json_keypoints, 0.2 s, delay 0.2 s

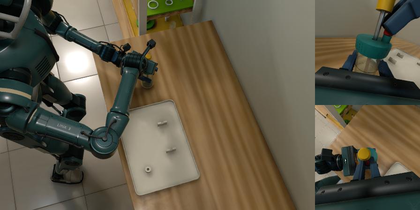R 474 62 176, 21 48 -85, 92 -39 1, 14. L 499 70 90, 89 -44 -9, -44 -90 0, 53. Base. Camera 453 -699 1404, 5 43 -90, 100 -2 4
{"right": {"points": [448.8, 4.3, 278.4, 458.3, 68.5, 176.1, 489.8, 55.1, 176.3]}, "left": {"points": [391.5, 122.9, 100.0, 482.4, 37.1, 89.8, 514.7, 102.2, 89.7]}, "base": [0.0, 0.0, 0.000]}

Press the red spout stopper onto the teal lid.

{"right": {"points": [449.3, 4.7, 265.4, 464.9, 65.7, 162.8, 483.3, 58.0, 162.9]}, "left": {"points": [391.7, 122.9, 99.3, 484.6, 41.3, 89.0, 512.8, 98.0, 88.7]}, "base": [-0.1, 0.0, 0.000]}
